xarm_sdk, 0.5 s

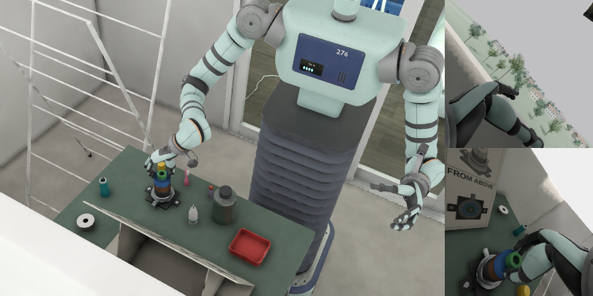R 421 -337 110, 0 0 -100, 42 -91 0, 38, tips 13 14 105, 20 64 105, 5 64 105. L 475 261 406, 64 -75 14, -76 -65 -1, 81, tips 13 10 103, 18 -89 104, 3 -89 105. Base. Camera 1198 174 1188, -64 -27 -72, -44 90 6
right.set_servo_cartesian([420.7, -337.3, 110.4, -180.0, -0.1, 24.8])
right.set_gripper_position(397)
right.move_thumb(12.9, 14.1, 104.8)
right.move_index(19.9, 64.2, 105.2)
right.move_middle(5.4, 64.4, 105.1)
left.set_servo_cartesian([475.0, 260.8, 406.2, -5.0, -81.9, 135.5])
left.set_gripper_position(850)
left.move_thumb(12.7, 10.3, 103.3)
left.move_index(17.8, -89.0, 104.3)
left.move_middle(3.4, -89.5, 105.3)
base.move(0.0, 0.0, 0.0)

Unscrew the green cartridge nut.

right.set_servo_cartesian([419.9, -337.1, 110.6, -180.1, -0.1, 25.3])
right.set_gripper_position(257)
right.move_thumb(12.9, 20.5, 104.8)
right.move_index(19.9, 56.8, 105.3)
right.move_middle(5.3, 57.0, 105.1)
left.set_servo_cartesian([474.8, 260.2, 406.3, -5.4, -81.9, 135.9])
base.move(0.2, -0.1, 0.0)
